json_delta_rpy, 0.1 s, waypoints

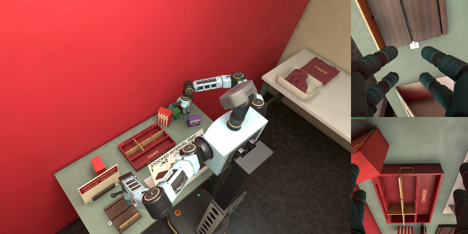R 487 -95 197, 0 22 -98, -100 0 0, 112, tips 19 -66 131, 19 66 131, -19 66 131, -19 -66 131. L 218 492 157, -1 0 -100, 96 -28 -1, 26, tips 19 21 131, 19 -21 131, -19 -22 131, -19 21 131. Base. Camera -266 738 1548, 43 -45 -78, -64 -76 9

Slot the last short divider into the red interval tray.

{"right": {"position": {"x": 0.4, "y": -1.0, "z": -0.1}, "rotation": {"roll": 0.1, "pitch": -0.2, "yaw": -0.1}, "ring": {"ring_x": 0.0, "ring_y": 0.1, "ring_z": 0.0}}, "left": {"position": {"x": -44.1, "y": 39.7, "z": -15.8}, "rotation": {"roll": 0.0, "pitch": 0.1, "yaw": 11.0}, "thumb": {"thumb_x": 0.0, "thumb_y": -0.4, "thumb_z": -0.1}, "index": {"index_x": 0.0, "index_y": -0.5, "index_z": 0.0}, "middle": {"middle_x": 0.0, "middle_y": -0.7, "middle_z": -0.3}, "ring": {"ring_x": 0.0, "ring_y": 0.2, "ring_z": 0.0}}, "base": {"forward": 0.6, "left": -0.6, "turn_left": 0.0}}
